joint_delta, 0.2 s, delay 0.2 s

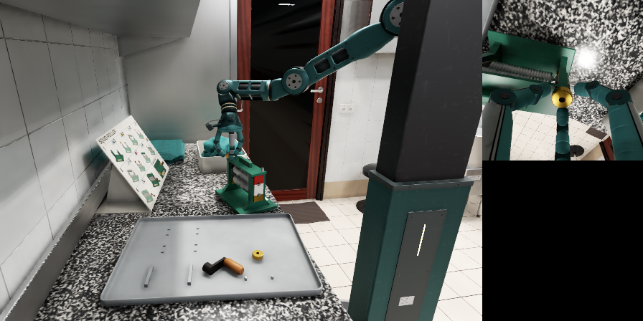R joints -60 51 37 35 -108 64, 279 476 1005, 0 0 -100, 100 2 0, 37, tips 0 -27 152, 23 14 153, -23 13 152. Torso joints 832. Base. Camera -788 594 1358, 93 -14 -33, -15 -99 1

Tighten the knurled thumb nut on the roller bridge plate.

R498514468491502479499t500502500i497499500m501499501 B500500500
